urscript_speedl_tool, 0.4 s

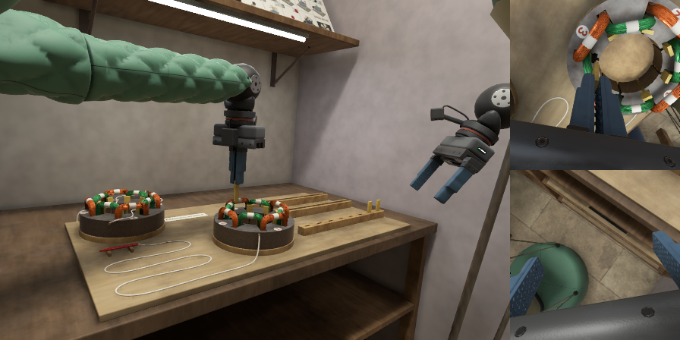R 367 120 636, -54 84 5, 10 0 99, 110. L -34 132 705, 0 100 0, 85 0 -52, 4. Base. Camera 1115, 1 15 99, 100 -6 0

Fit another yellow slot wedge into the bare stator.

speedl(in_tool([0.000, 0.000, 0.000, 0.00, 0.00, 0.00]), a=5) # right
rq_move(0) # right
speedl(in_tool([-0.001, -0.002, 0.050, 0.00, 0.00, 0.00]), a=5) # left
rq_move(255) # left
set_base([0.000, 0.000, 0.000])
